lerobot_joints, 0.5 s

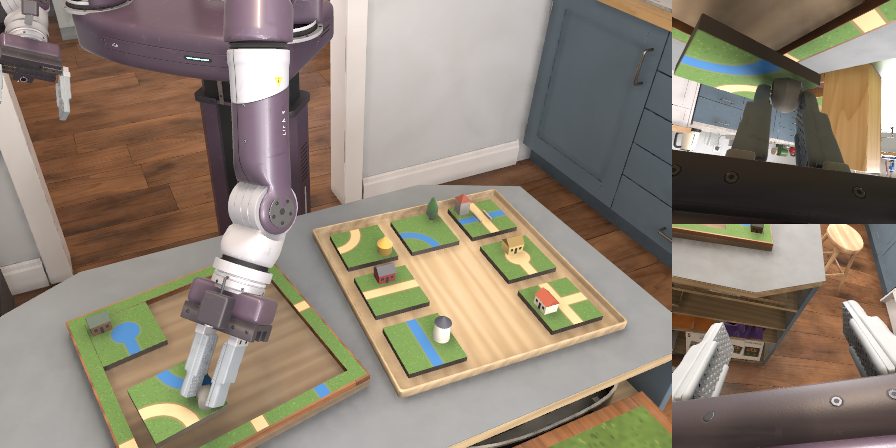R joints 56 16 58 131 -78 -63 122, 289 -177 210, 70 51 -50, 71 -56 43, 94. L joints 21 56 29 72 -45 -25 24, 624 332 96, 70 -5 -71, 7 100 0, 24. Torso joints 836. Base. Camera 993 633 688, -74 -28 -61, -35 94 0
{"right_j1.pos": 55.5, "right_j2.pos": 15.9, "right_j3.pos": 58.0, "right_j4.pos": 131.0, "right_j5.pos": -77.5, "right_j6.pos": -62.7, "right_j7.pos": 121.7, "right_grip.pos": 100, "left_j1.pos": 20.7, "left_j2.pos": 55.6, "left_j3.pos": 28.9, "left_j4.pos": 71.7, "left_j5.pos": -44.6, "left_j6.pos": -24.8, "left_j7.pos": 23.8, "left_grip.pos": 26, "t1.pos": 835.8, "forward.pos": 0.0, "left.pos": 0.0, "turn_left.pos": 0.0}

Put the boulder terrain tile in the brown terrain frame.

{"right_j1.pos": 55.5, "right_j2.pos": 15.9, "right_j3.pos": 58.0, "right_j4.pos": 131.0, "right_j5.pos": -77.5, "right_j6.pos": -62.7, "right_j7.pos": 121.6, "right_grip.pos": 100, "left_j1.pos": 19.9, "left_j2.pos": 59.7, "left_j3.pos": 26.7, "left_j4.pos": 69.0, "left_j5.pos": -48.0, "left_j6.pos": -24.8, "left_j7.pos": 26.3, "left_grip.pos": 0, "t1.pos": 835.8, "forward.pos": 0.0, "left.pos": 0.0, "turn_left.pos": 0.0}
